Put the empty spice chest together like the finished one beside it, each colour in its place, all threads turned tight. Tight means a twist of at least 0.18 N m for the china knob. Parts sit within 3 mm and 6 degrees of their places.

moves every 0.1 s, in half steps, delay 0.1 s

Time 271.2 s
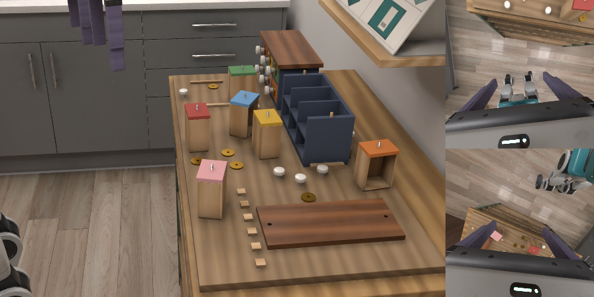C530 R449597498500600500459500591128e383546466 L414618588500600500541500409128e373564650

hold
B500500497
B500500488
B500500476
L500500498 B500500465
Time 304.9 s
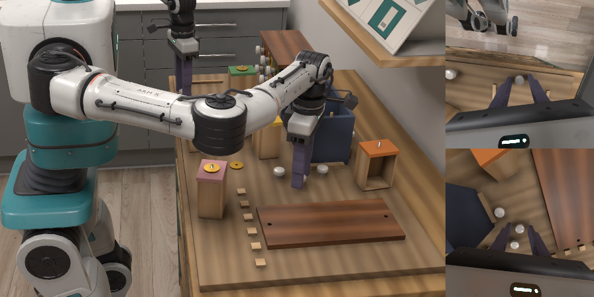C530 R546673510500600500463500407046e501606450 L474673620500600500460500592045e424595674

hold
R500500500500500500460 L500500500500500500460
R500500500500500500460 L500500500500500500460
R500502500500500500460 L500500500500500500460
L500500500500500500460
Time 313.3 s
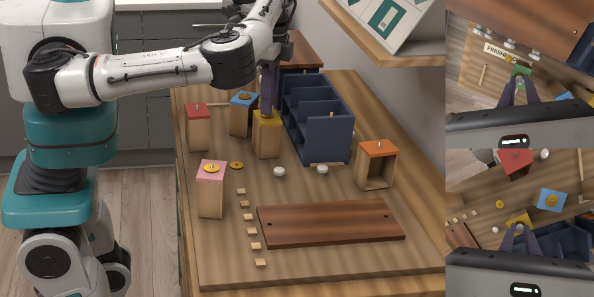C530 R529647544500600500546500589024e505587473 L515647614500600500554500416023e456587659

R500504500500560500500 L500504500500560500500
R502504500500556500511 L500504500500556500511
R500504500502536500500 L500504500500536500500
hold
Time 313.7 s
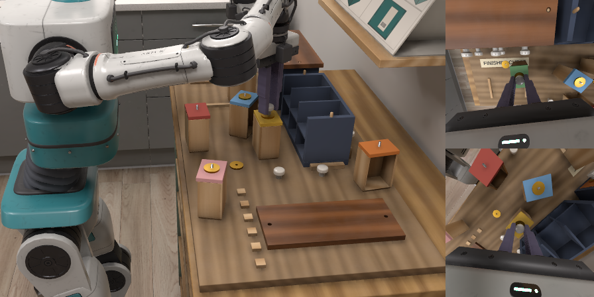C530 R529647544500600500575500566024e505586473 L515647614500600500519500402023e457588659

hold
hold
hold
hold
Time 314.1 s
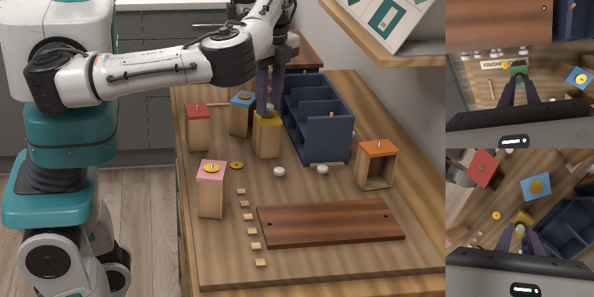C530 R529647544500600501576499565035e505586472 L515647614500600500519500402030e457588659

hold
hold
hold
R500498500500452500500 L502496500500452500500
R500496502498402500500e501504504 L502496500500402500500e498488498
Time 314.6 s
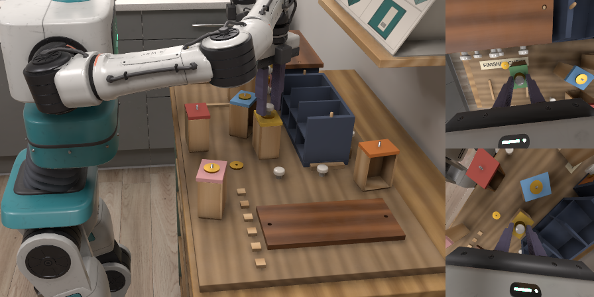C530 R529647544500600501566499575035e505587472 L516647614500600500533500405034e457588659

R500498502498386500500 L500498500500386500500
R500500500500386500500 L498500500500386500500
R500502500500386500500e500506498 L500500500500386500500
R500500500500386498500 L500500500500384500500
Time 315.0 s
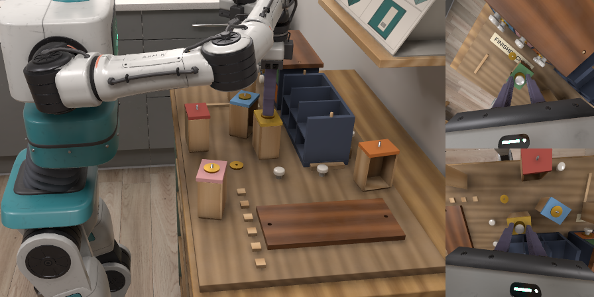C530 R529647544500600501485499599035e505588473 L516647614500600500593500464034e456586659

R500498500500384498500 L500500500498384500500e496488499
R500500500500384500500 L500500500498384500500
R500502498500386500500 L500500500500384500500
R500502500500386498500e500504498 L500502500500386500500
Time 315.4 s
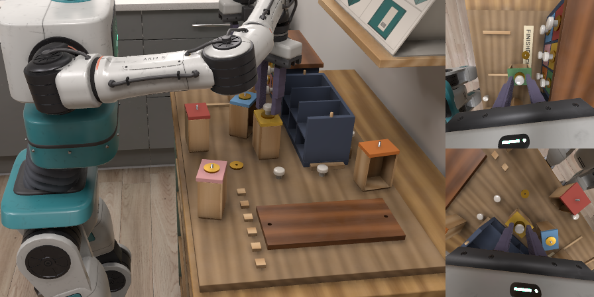C530 R529647544500600501414499552035e506590473 L516647614500600500587500549034e456584659

R500500500500384498500 L500500500500386500500
R500498500500384498500 L500498500500384500500e496488499
R500500500500386498500 L500500500500384500500
R500502500498386498500e500504500 L500502500500384500500
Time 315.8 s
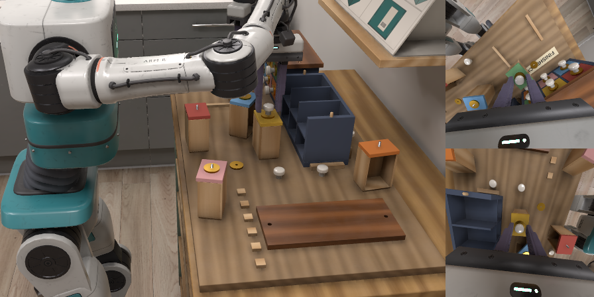C530 R529646544500600501405501467035e506591473 L516647614500600500518500598034e455582659

R500502500498386500500 L500500500500384500500
R500500500500386500500 L500500500500386500500e499486496
R500500500500384500500 L500500500500386500500
R500500500500384498500e500498500 L500500500500384500500
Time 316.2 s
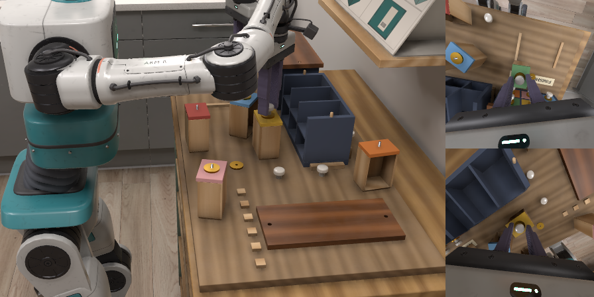C530 R529647544500600500464500407035e506593473 L516647614500600500436500577034e455580658

R500500502500386498500 L500500500500384500500
R500500500500386498500 L500500500500384500500
R500500500500384500500 L500500500500386500500
R502500498500392500465e500500500 L500500500500394500465e499484496
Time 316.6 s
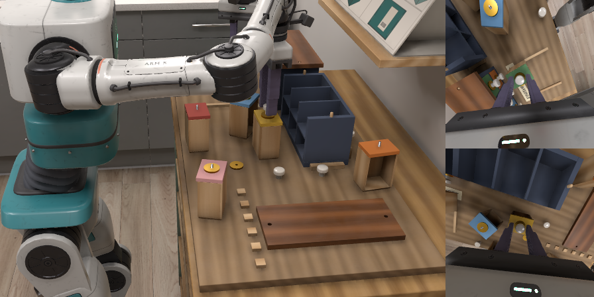C530 R529646544500600500549500413035e506594474 L516647614500600500400500499034e454578658

R500500500500434500500 L500500500500434500500
R500500500500478500500 L500500500500476500500
hold
L500500500
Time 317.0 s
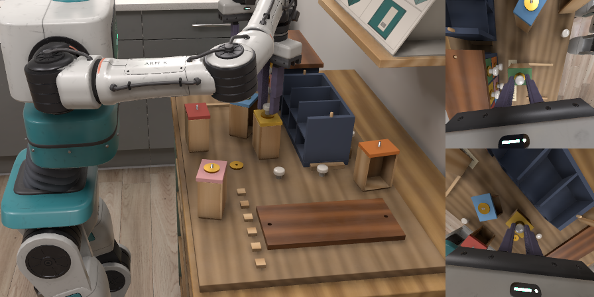C530 R529646544500600501572500431023e506593474 L516647614501600500405501470024e454576657

hold
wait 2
R500504500500524500500 L500502500500526502500
R500506500500550500500 L500506500500550502500
R500508500500558500500 L500508500500558500500
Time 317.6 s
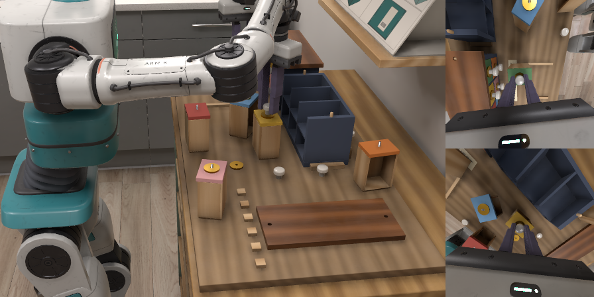C530 R529646544500600501563501422023e506593473 L516647614500600500401500483023e455577658

R500510500500560500500 L500510500500558500500
R500510500500560500500 L500510500500560502500
R500510500500560502500e500498500 L500510500500560502500
R500510500500560502500e500498500 L500510500500558500500
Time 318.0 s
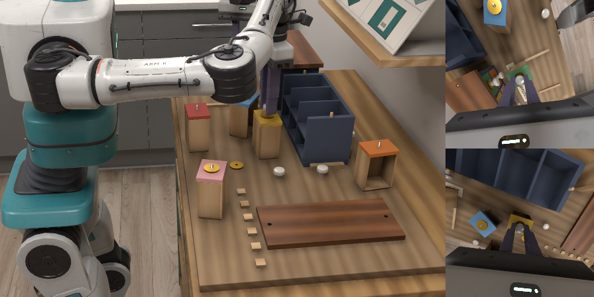C530 R529647544501600501523501403023e506593473 L516647614500600500404500527023e455579658

R500510500500560502500 L500510500500558500500
R500510500500560502500 L500510500500560502500
R500510500500560502500 L500510500500560502500
R500510500500560502500 L500510500500560500500e500502500
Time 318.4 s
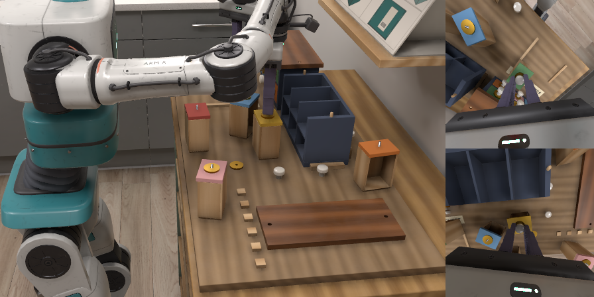C530 R529647544501600501478501402023e506593473 L516647614500600500425500566023e455580658

R500510500500560502500e500494502 L500510502500560500500
R500510500500560502500 L500510500500558502500
R500510500500560502500 L500510500500558502500
R500510500500558502500 L500510500500560500500
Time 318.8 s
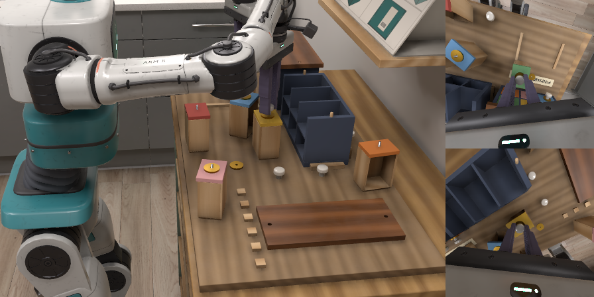C530 R529647544501600501438501421023e506592473 L516647614500600500461500592023e455581658

R500510500500558502500 L500510502500560500500
R500510500500560502500 L500510502500560502500
R500510500500560502500 L500510500502558502500
R500510500502560502500e500498498 L500510500502558500500
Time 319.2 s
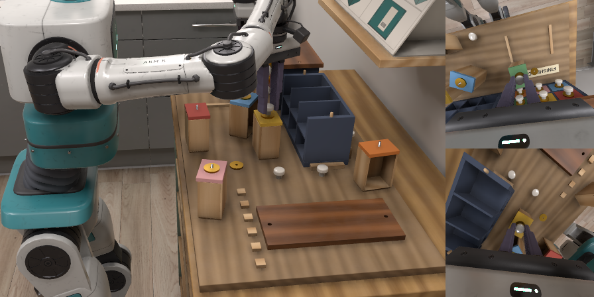C530 R529647544501600500410501456023e506592473 L516647614500600500505500600023e456583659

R500510500502560502500e499496494 L500510502500560500500
R500510500500560502500 L500510502500560502500
R500510500500560502500 L500510502502558500500
R500510498500560502500 L500510502502558500500e500500500
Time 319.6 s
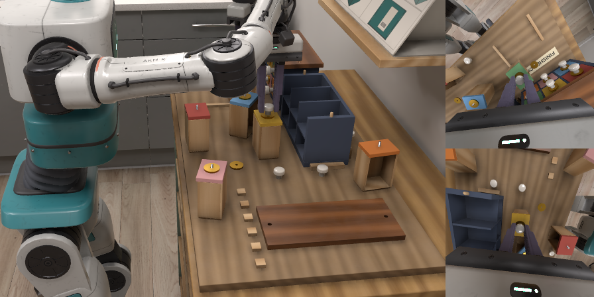C530 R529647544501600501400501499023e506591473 L516647613500600500547500588023e456584659

R500510500499560504500 L500510502502560500500
R498510500499560504500 L500510502502560500500
R498510500500560502500 L500510502502560500500
R498510500502560502500 L500510502500558500500
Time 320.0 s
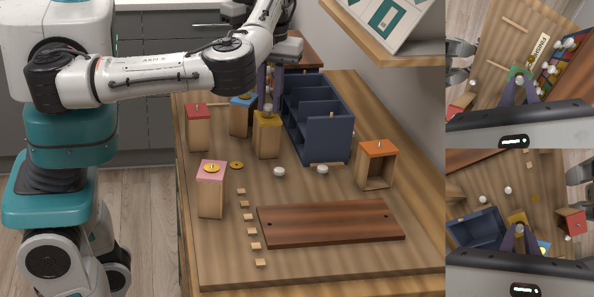C530 R529647544501600500409501543023e506590473 L516647613500600500581500559023e456584659

R498510500501560504500e500496500 L500510502500558500500
R498510500499560504500 L500510502502560500500
R498510500499558504500 L500510502502560500500
R498510500501558504500 L500510502500558500500
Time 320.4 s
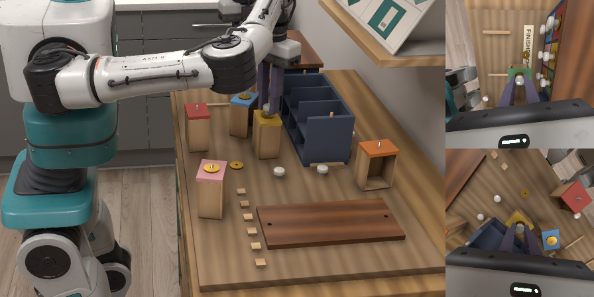C530 R529647544501600500437501578023e505589473 L516647613500600500598500518023e456586659

R498510500502560502500 L500510502500558500500e498500502
R498510500502560502500 L500510500500560500500
R498510500501560504500 L500510500502560500500
R500510500501560504500 L500510500500560500500
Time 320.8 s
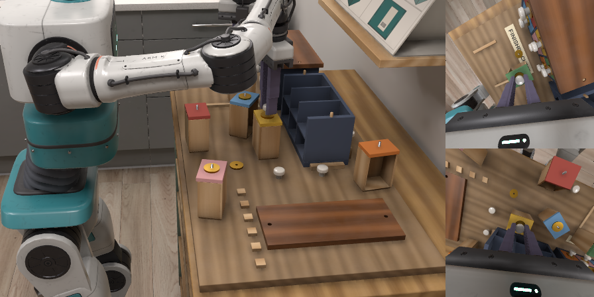C530 R529647544501600501476500597023e505589473 L516647613500600500596500473023e456586659

R500510500500560502500e498494498 L500510502500560500500
R498510502500560502500 L500510502500558500500
R498510500502560502500 L500510500500558500500
R500510500502560502500 L500510500500560500500
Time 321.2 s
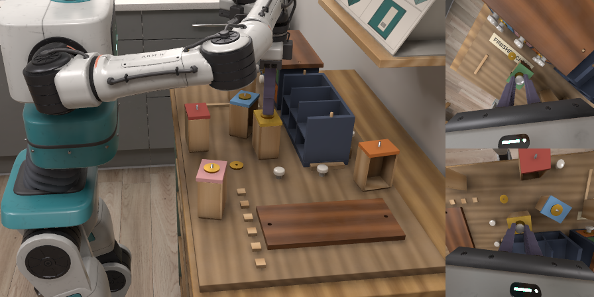C530 R529647544501600500521500598023e505588473 L516647614500600500576500435023e456587659

R500510502502560502500 L500510500500560500500
R500508502500560502500 L500508500500560500500
R500506502500560500500 L500506500500560502500e498500502
R500504500502558500500 L500504502500558502500
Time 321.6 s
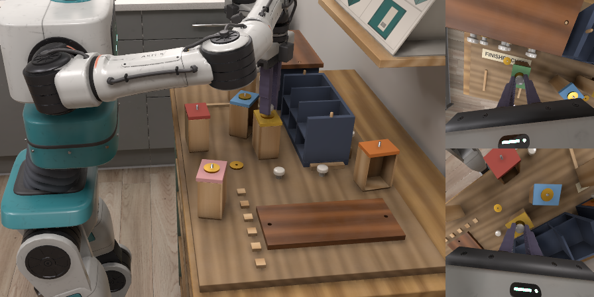C530 R529647544500600500562500579023e505587473 L516647613500600501539500408023e457588659

R500504500502554500512e499492496 L500504500500554500512
R500504502500536502500 L500504500500534500500
hold
hold
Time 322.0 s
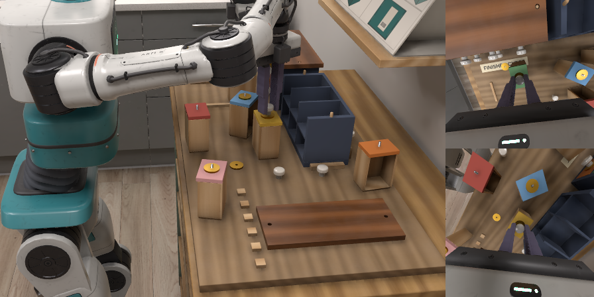C530 R529647544500600500583500555025e505586473 L516647614500600500509500400035e457588659

hold
hold
L500500502500502500500
hold
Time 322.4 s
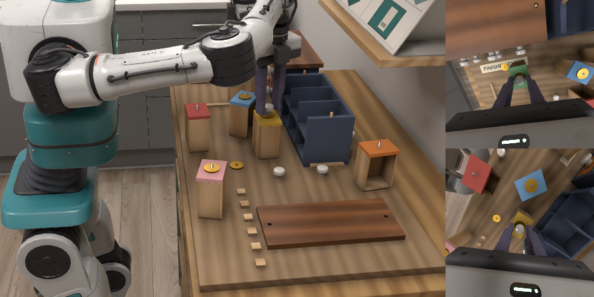C530 R529647544500600500583500555035e505586473 L516647614500600500508500400035e457588659

L500500500
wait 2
R500498500500452498500 L500498500500450500500
R500496500500404498500 L500496500500402500500
R500498498500386500500e500506498 L500498500500386500500e498490500
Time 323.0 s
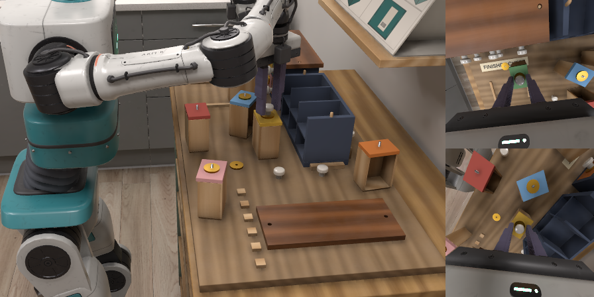C530 R529647544500600500567499574035e505587473 L516647614500600500533500406035e457588659

R500500498500384500500 L500500500498384500500
R500500500500386500500 L500500500498384500500
R500500502500386500500 L500500500500384500500e498492500
R500500502500384498500 L500500500500386500500
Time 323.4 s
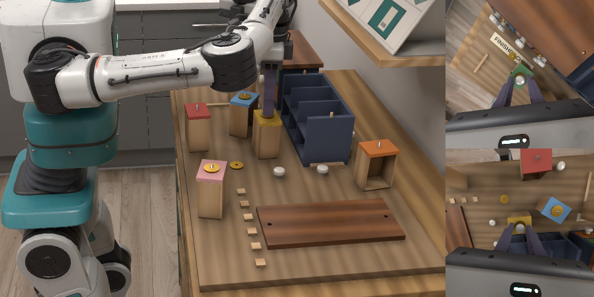C530 R529646544500600501486499599035e505589473 L516647614500600500594500465035e456586659

R500502500500384498500e500500500 L500500500500386500500
R500500500500386500500 L500500500500384500500e496488499
R500498500500386500500 L500500500500384500500
R500500500500384498500 L500500500500384500500
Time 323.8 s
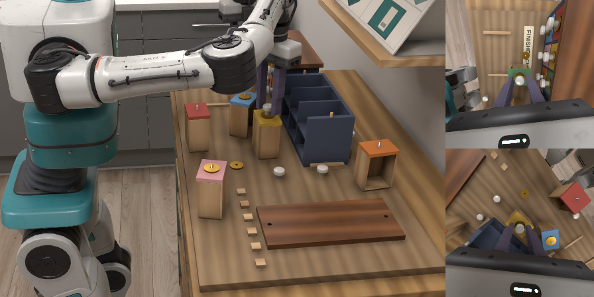C530 R529646544500600501415499553035e505590473 L516646614500600500587500550035e456584659

R500502500500384498500 L500500500500384500500
R500502498500386498500 L500500500500386500500e496488499
R500500500500386498500 L500502500500386500500
R500500500500386498500e500500500 L500500500500384500500
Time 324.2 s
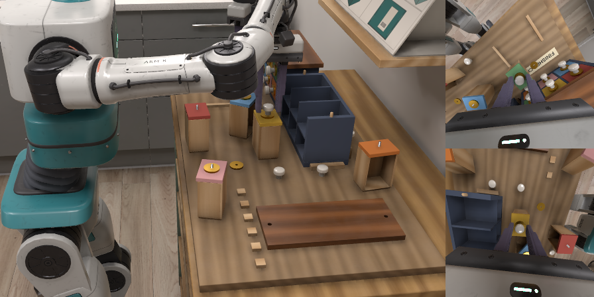C530 R529647544500600501405500469035e506592473 L516647614500600500517500598035e455582659

R500500500498386498500 L500500500500384500500
R500500500498384498500 L500500500500386498500
R500500502500384500500 L500500500500386500500e496484497
R500500500500386500500 L500500500500384500500
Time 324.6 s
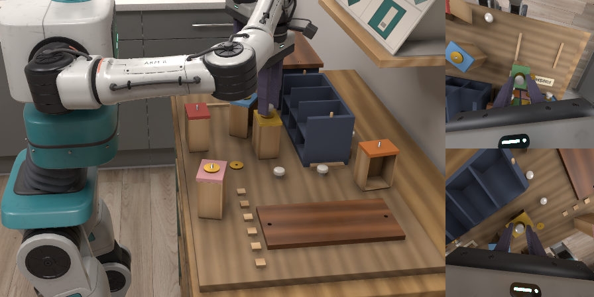C530 R529647544500600500464501407035e506593473 L515647614500600500435500576035e455580658

R500500498500386500500e500500500 L500500500500384500500
R500502500500384500500 L500500500500384500500
R502500500500392498465 L500500500500392500465
R500500500500434498500 L500500500500434500500
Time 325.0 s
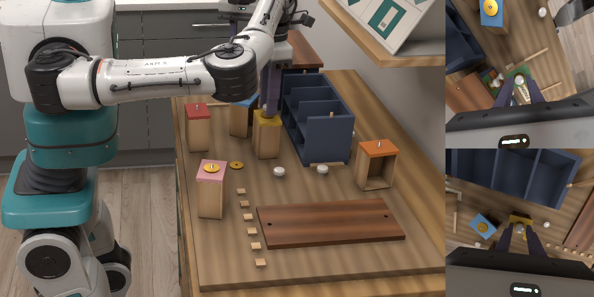C530 R529647544500600500547500412035e506594474 L516647614501600500400501499035e454578658

R500500500500478500500 L500500500500478500500
hold
hold
hold
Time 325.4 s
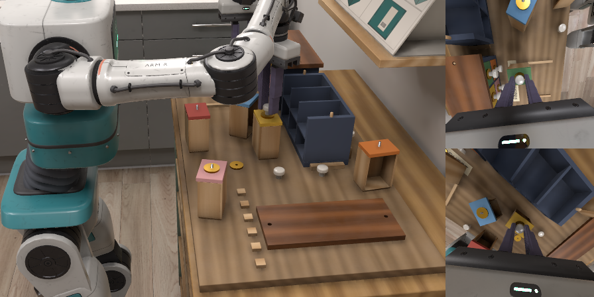C530 R529647544500600500563500423023e506594474 L516647614501600500402501480024e454577658

hold
hold
R500502500500524500500 L500504500500524500500
R500504500500550500500e499496496 L500506500500550500500e502500498
R500508500500558500500 L500508500500558500500
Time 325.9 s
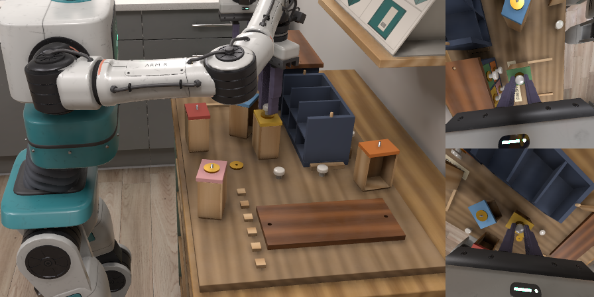C530 R529647544500600500548500412023e506594474 L516647614500600500400500498024e454577658

R500510500500558502500 L500510500500560500500
R500510500500560502500 L500510500500560500500
R500510500502560502500 L500510500500560502500
R500510500502560502500e500498498 L500510500500560502500
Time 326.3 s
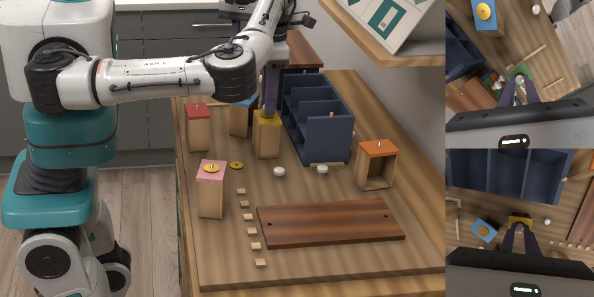C530 R529647544501600500505500400023e506594474 L516647614500600500409500542024e455579658

R500510500500560502500 L498510500500560500500
R500510500500558500500 L498510500500560500500
R500510500500558500500 L498510500500560502500
R502510500500560502500 L498510502500558502500
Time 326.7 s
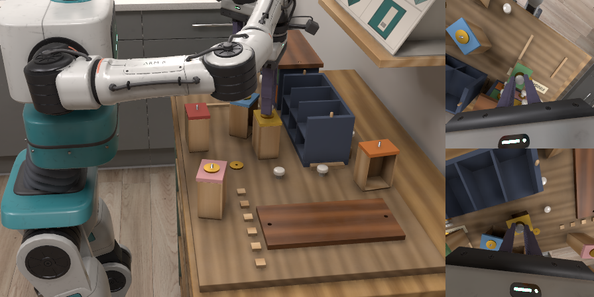C530 R529647544501600500462501408023e506593473 L516647613500600500436500577024e455580658

R502510500500560502500 L498510502500558500500e500504502
R500510500502558500500 L498510502500560500500e500502502
R500510500502558500500 L498510502500560502500
R502510500500560502500 L498510502500560502500
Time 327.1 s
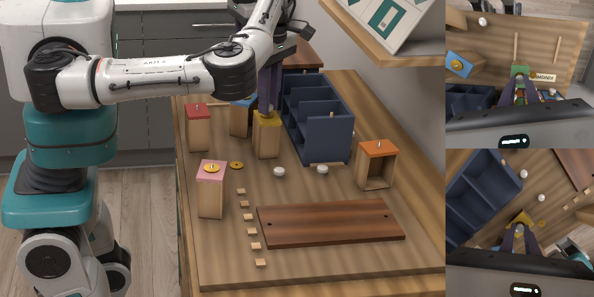C530 R529647544501600501426501433023e506593473 L516647613501600500475500597024e455581658

R502510500500560502500 L498510502500560502500
R500510500500560500500e499500494 L498510502500560502500
R500510500500560500500e499496496 L498510502500560502500
R500510500500558502500e500500500 L498510502500560502500
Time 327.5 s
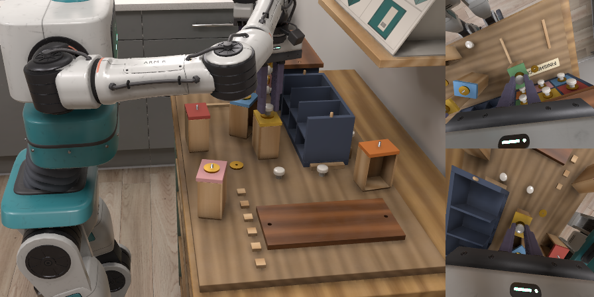C530 R529647544501600501404501473023e506592473 L516647613501600500520500598024e456583659

R500510500500558502500e500498500 L498510502502558500500
R500510500500560502500 L498510502502558500500
R500510500500560502500 L497510504500560502500
R500510500500558502500 L497510504500560502500
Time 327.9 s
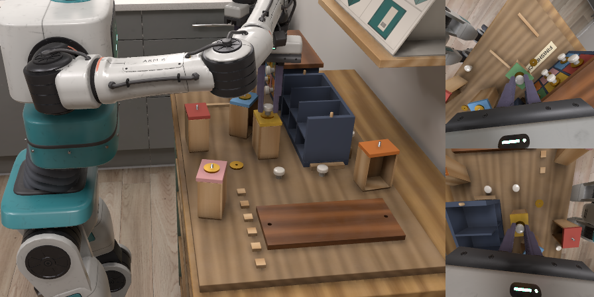C530 R529647544501600501401501517023e506591473 L516647613501600500561500580024e456584659

R500510500500558502500 L498510502502560502500e500500500
R500510500500560502500 L498510502502560500500
R500510500500560502500 L499510504502560500500
R500510500500560502500 L499510504500560502500
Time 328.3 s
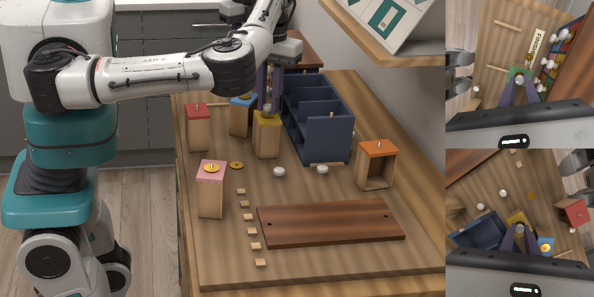C530 R529647544501600500419501558023e506591473 L516647613501600500589499545024e456584659

R500510500502558502500 L499510504502558502500
R500510500502558502500e499496494 L500510502502558500500
R500510500502560502500 L500510502502560500500
R500510500500560502500 L499510504500560500500
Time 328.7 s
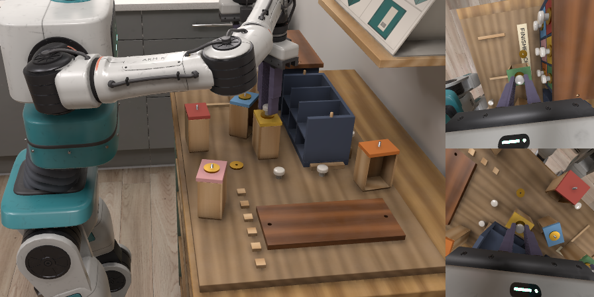C530 R529647544501600500452500588023e505589473 L516647613500600500600500502024e456585659

R500508500502558502500 L499510504500560500500
R500508500502558502500 L500510502500560500500e498502502
R500510500502560502500 L500510502502560500500
R500510500502560502500 L500510502502560500500
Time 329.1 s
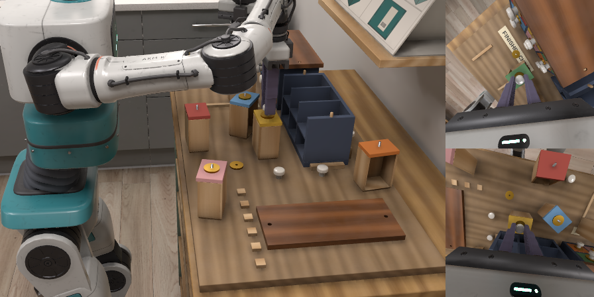C530 R529647544501600500494500600023e505589473 L516647613500600500591500458024e456586659

R500508500502560502500 L500510502500558500500
R500508500502560502500e500496498 L500510502500558500500
R500508500502558502500e499492496 L500510502500560500500
R500508500502558502500 L500510502500560500500
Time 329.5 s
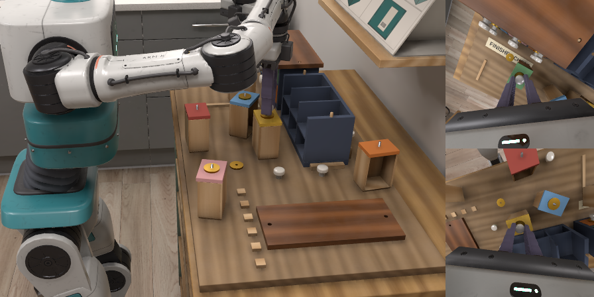C530 R529647544501600500538499592023e505588473 L516647613500600500564500423024e456587659

R500508500500560502500 L502510502500560500500
R502508500500560502500 L502508502500560500500
R500506500500560500500 L500506502500560500500
R500504500500558500500 L500506502500560500500e500500500
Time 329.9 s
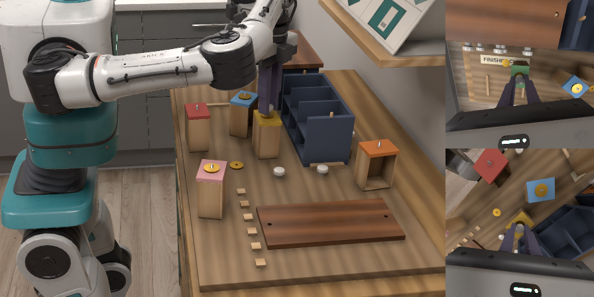C530 R529647544500600500575499566023e505587473 L516647613500600500524500403024e456588659

R500502500500554500512 L500504502500554500511
R502502500500534500500 L500504502500534500500
R500502500500512500500
R500502500
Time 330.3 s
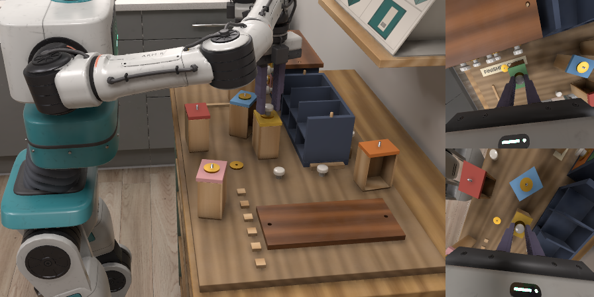C530 R529647544500600500589500545035e505587473 L516647614500600500498500400024e456588660

hold
hold
L500500500
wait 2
R500498500500452500500 L500498500500452500500
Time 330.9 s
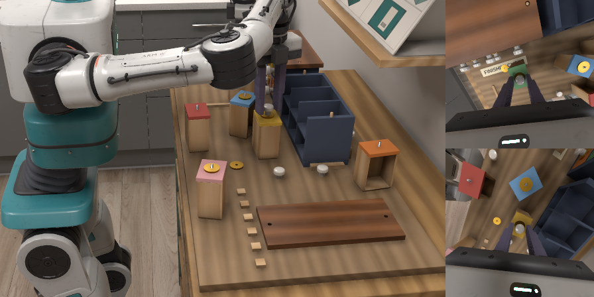C530 R529647544500600500589499545035e505587473 L516647614500600500498500400035e456588660

R500498500500404500500e500500500 L500496500500404500500
R500498500500386500500 L500498500500386500500
R500498500500384500500 L500500500500384500500e498486498
R500502500500386500500 L500500500500384500500
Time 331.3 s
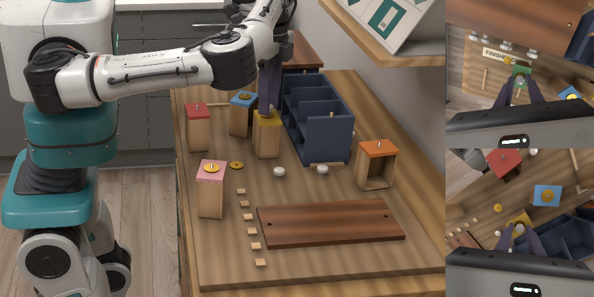C530 R529647544500600501530500595035e505588473 L515647614500600500570500429035e456586659

R500500500500386498500 L502500498500384500500
R500500500500384498500e500504498 L500500500498384500500
R500500500500384500500 L500500500498386500500
R500500500500386500500 L500500500500386500500
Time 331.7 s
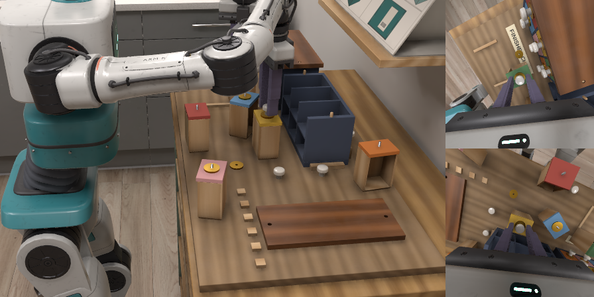C530 R529646544500600501446499584035e505590473 L516647614500600500600500509035e456585659

R500502500500386498500e502504502 L500500500500384500500e498488498
R500502500500384498500 L500500500500384500500
R500500500500384498500 L500500500500386500500
R500500500498386498500 L500502500500386500500
